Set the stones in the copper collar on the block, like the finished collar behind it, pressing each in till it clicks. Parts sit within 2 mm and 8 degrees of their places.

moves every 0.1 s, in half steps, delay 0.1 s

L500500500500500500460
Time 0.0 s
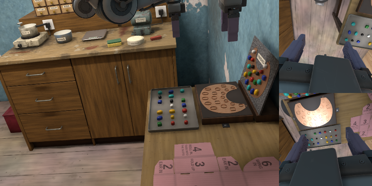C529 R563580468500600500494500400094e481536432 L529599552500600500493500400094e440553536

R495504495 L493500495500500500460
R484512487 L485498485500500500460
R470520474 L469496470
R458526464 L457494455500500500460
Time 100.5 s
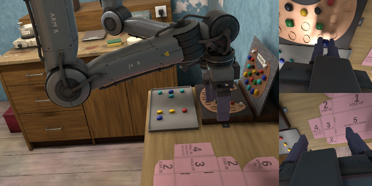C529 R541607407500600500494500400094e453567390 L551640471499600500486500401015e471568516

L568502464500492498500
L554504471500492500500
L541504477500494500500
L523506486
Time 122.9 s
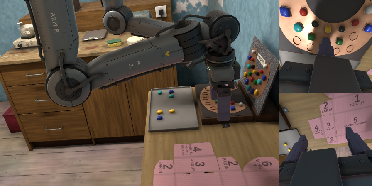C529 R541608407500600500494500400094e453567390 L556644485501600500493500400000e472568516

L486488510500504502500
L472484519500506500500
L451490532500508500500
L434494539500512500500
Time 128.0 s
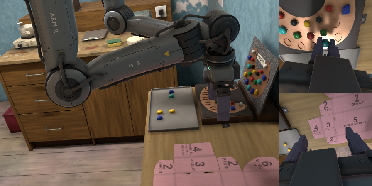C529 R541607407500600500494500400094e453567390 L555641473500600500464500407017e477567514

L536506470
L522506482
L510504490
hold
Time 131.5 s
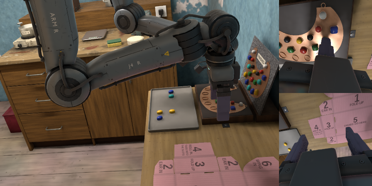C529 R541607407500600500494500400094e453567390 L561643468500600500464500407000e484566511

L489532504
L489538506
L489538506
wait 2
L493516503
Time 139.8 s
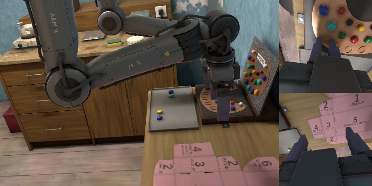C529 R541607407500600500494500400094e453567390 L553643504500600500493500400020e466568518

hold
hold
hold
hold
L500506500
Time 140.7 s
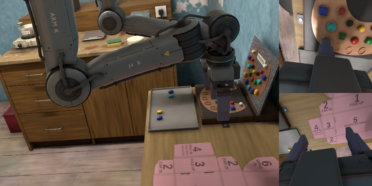C529 R541607407500600500494500400094e453567390 L553644503500600499493499400000e466568518

L487538502
L486538501
hold
hold
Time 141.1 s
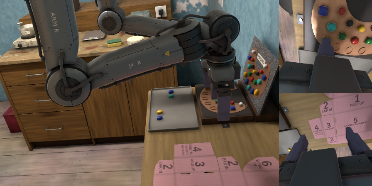C529 R542608407500600500494500400094e453567390 L553644503501600499493499400000e466567518

L492516501
L496496501502498502524
L483488505502494500500
L469482513500488500500
L445488520500484500500
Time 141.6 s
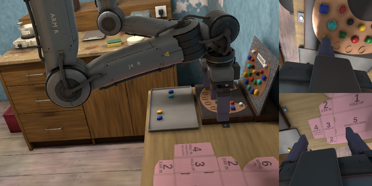C529 R541608407500600500494500400094e453568390 L552643504500600500495500400000e464568519

L426496525500480500500
L408502534500478500500
L404506535500478500500
L409514532500478500500
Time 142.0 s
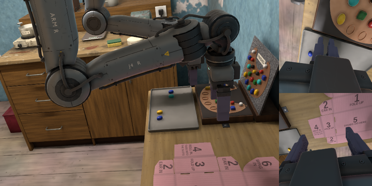C529 R541607407500600500494500400094e453567390 L536641510500600500510500400021e449565519

L422518528500480500500
L441522522500482500500
L461522515500486500500
L479518506
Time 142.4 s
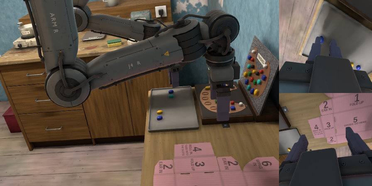C529 R541607407500600500494500400094e453567390 L519645516500600500525500403024e433560517

L492514501e498498512
Le502500513
L502502502
hold
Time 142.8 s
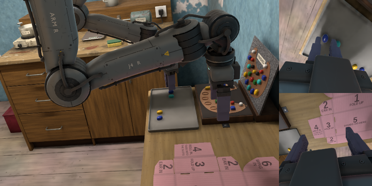C529 R541607407500600500494500400094e453567390 L516648517500600500528500404024e432559518

hold
L500508500500498500500
L500516500
L500520500
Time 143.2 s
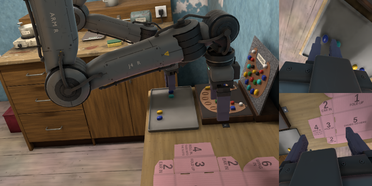C529 R541607407500600500494500400094e453567390 L516648517500600500528500404024e432559518

L502518500
L500514500
L500510500
hold
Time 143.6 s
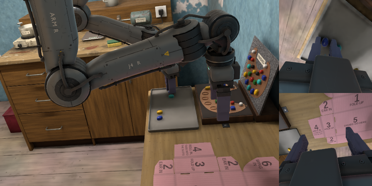C529 R541607407500600500494500400094e453567390 L516652517500600500528500404024e434560518

hold
L500500500500500500476
hold
hold
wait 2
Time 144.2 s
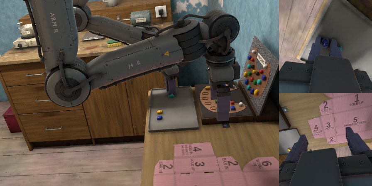C529 R541607407500600500494500400094e453567390 L516653517500600500528500404019e434560518

hold
L500498500
L500488500
L502476498
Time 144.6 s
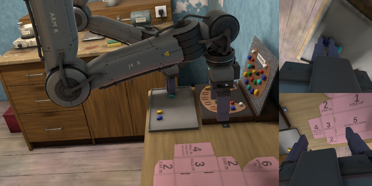C529 R541607407500600500494500400094e453567390 L516652517500600500528500404014e434560518

L512464490500506500500
L528458481500512500500
L553462467500516500500
L572470454500520500500
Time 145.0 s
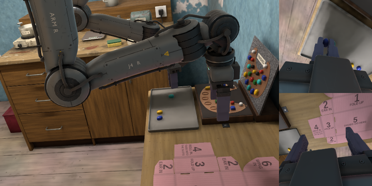C529 R541608407500600500494500400094e453567390 L520644514500600500523500403014e434560519

L581478446500522500500
L581486446500522500500
L574494451500522500500
L565500457500520500500
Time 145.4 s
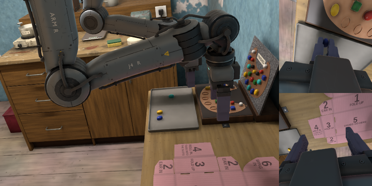C529 R541607407500600500494500400094e453567390 L538640502500600500506500400014e449565521

L551504467500518500500
L537506474500514500500
L521506486500508500500
L509506494
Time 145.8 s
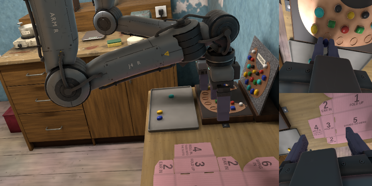C529 R541607407500600500494500400094e453567390 L548641496500600500494500400014e462567520

hold
hold
L500500500
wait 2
L500506500
L500514500
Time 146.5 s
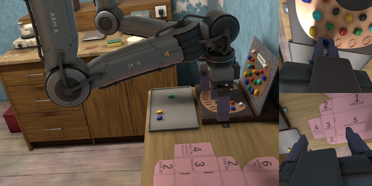C529 R541607407500600500494500400094e453567390 L549642495500600500494500400014e464567519

L500516500
L500512500
L500510500
L500508500500500500510
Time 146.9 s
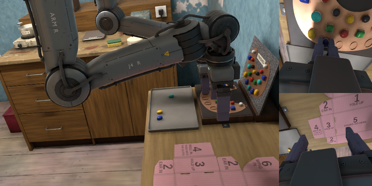C529 R541607407500600500494500400094e453567390 L549645495500600500494500400014e465567519

L502504500500500500506
hold
L500500500
L500498500
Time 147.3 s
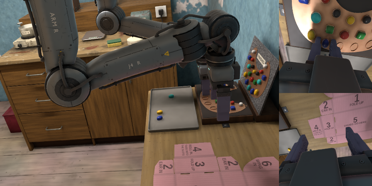C529 R541607407500600500494500400094e453567390 L549646495500600500494500400024e465567519

L500492500
L500486500
L500486500
L500490500
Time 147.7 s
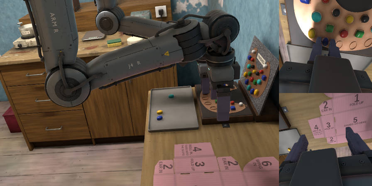C529 R541607407500600500494500400094e453567390 L549644495500600500494500400020e465567519

hold
L498498500
L498500500500500500480
L500500500
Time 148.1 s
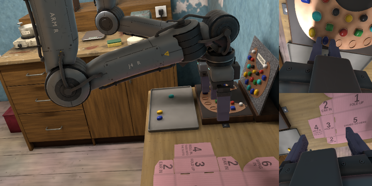C529 R541607407500600500494500400094e453567390 L549643495500600500494500400020e464567519

hold
hold
hold
hold
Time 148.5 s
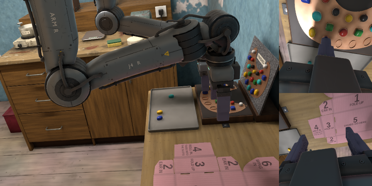C529 R541607407500600500494500400094e453567390 L549643495500600500494500400000e464567519

hold
L500506500
L498512502
L496516501
L491524502
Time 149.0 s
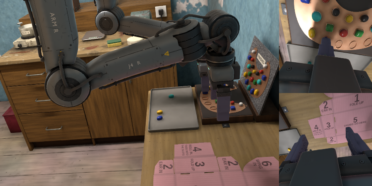C529 R541607407500600500494500400094e453567390 L549643495500600500494500400000e464567519

L489530502
L487536504
L487538504
L487538504500500502500
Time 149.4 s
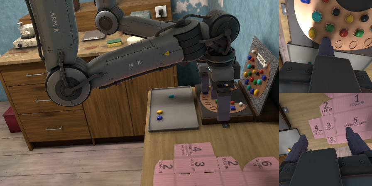C529 R541608407500600500494500400094e453567390 L549644495501600500493500400000e464567520

hold
hold
L494516501
L496496501502500502524
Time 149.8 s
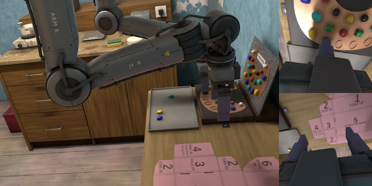C529 R541608407500600500494500400094e453567390 L549644495501600499493499400000e463567519

L485486505502498500500
L472482511500496498500
L452490518500496500500
L432496524500494500500
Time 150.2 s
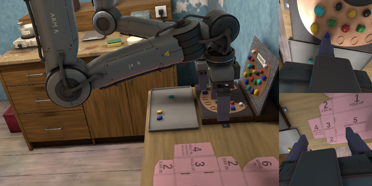C529 R541607407500600500494500400094e453567390 L544641497500600500495500400000e457567521

L419502530500494500500
L411508532500494500500
L417514529500494500500
L430518526500494500500
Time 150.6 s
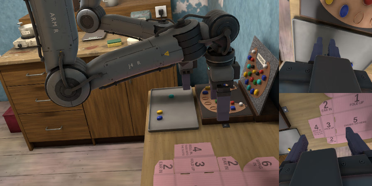C529 R541607407500600500494500400094e453567390 L526642503500600500500500400024e440562525

L450520519500496500500
L465522512500496500500
L480520507
L491514502
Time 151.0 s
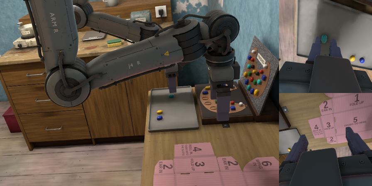C529 R541607407500600500494500400094e453567390 L516646507500600500503500400024e434559526

hold
hold
hold
L500508500
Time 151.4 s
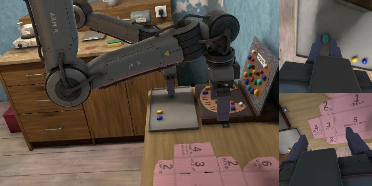C529 R541607407500600500494500400094e453567390 L515648507500600500503500400024e433559526

L502518500
L500522500
L500518500
L500514500
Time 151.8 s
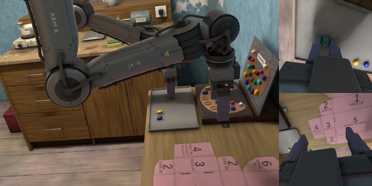C529 R541607407500600500494500400094e453567390 L515651507500600500503500400024e434560526

L502508500
L500504500
hold
L500500500500500500476
hold
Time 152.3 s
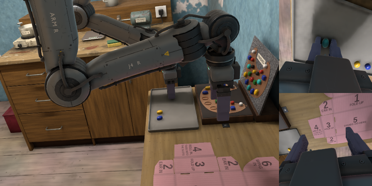C529 R541607407500600500494500400094e453567390 L515653507500600500503500400024e435560526

hold
hold
hold
hold
hold
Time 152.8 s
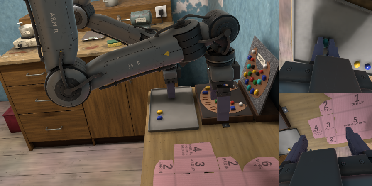C529 R541607407500600500494500400094e453567390 L516653507500600500503500400014e435560526

L500490500
L502478498
L512464490500502500500
L526456480500504500500
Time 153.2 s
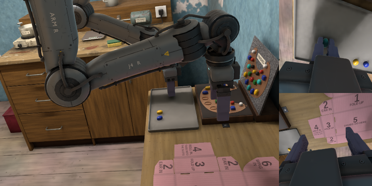C529 R541607407500600500494500400094e453567390 L516649507500600500503500400014e435560526

L549460466500504502500
L567470455500504502500
L579478447500506500500
L579486447500506500500
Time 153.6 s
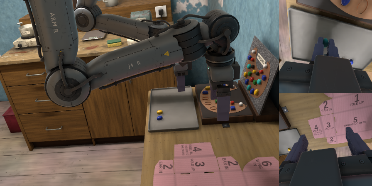C529 R541607407500600500494500400094e453567390 L528641499500600500500500400014e442563525

L572494452500506500500
L561500456500506500500
L549504466500506500500
L537506474
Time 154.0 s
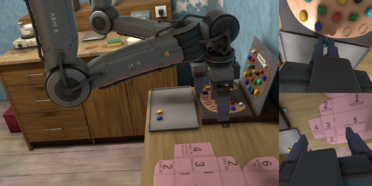C529 R541607407500600500494500400094e453567390 L544641488499600500494500400014e461567520

L521506486
L509506494
hold
hold
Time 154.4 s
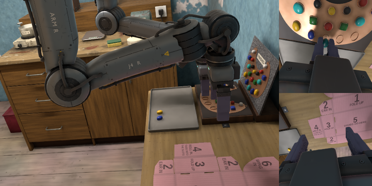C529 R541607407500600500494500400094e453567390 L547642486499600500494500400014e465567519

hold
L500508500
L500514500
L500514500
L500512500
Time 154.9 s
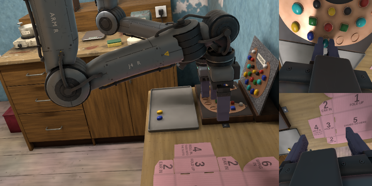C529 R541607407500600500494500400094e453567390 L547643486500600500494500400014e465567518

L500510500500502498500
L500508500500502498510
L500506500500500500506
L500502500
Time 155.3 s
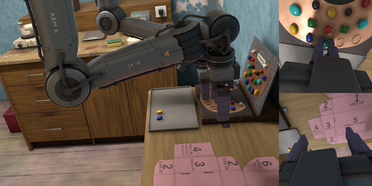C529 R541607407500600500494500400094e453567390 L547645486500600500493500400014e466567519

hold
hold
hold
L500498500
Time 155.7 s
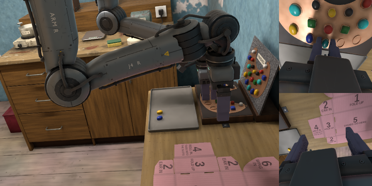C529 R541608407500600500494500400094e453567390 L547646486500600500493500400020e466568519

L500492500
L500486500
L500486500
L500490500
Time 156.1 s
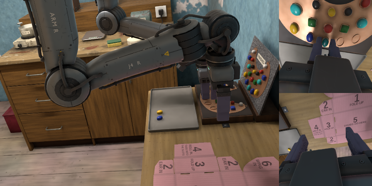C529 R541607407500600500494500400094e453567390 L547644486500600500493500400020e465567519

hold
L500498500
L500498500500500500480
hold
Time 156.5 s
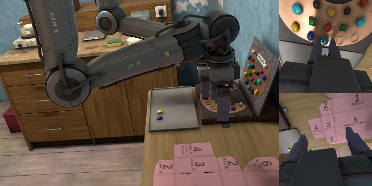C529 R541607407500600500494500400094e453567390 L547643486500600500493500400020e465567519

hold
hold
hold
hold
hold
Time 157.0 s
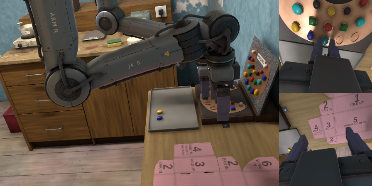C529 R541607407500600500494500400094e453567390 L547643486500600500493500400010e465567519

hold
L500502500
L500506500
L500512500
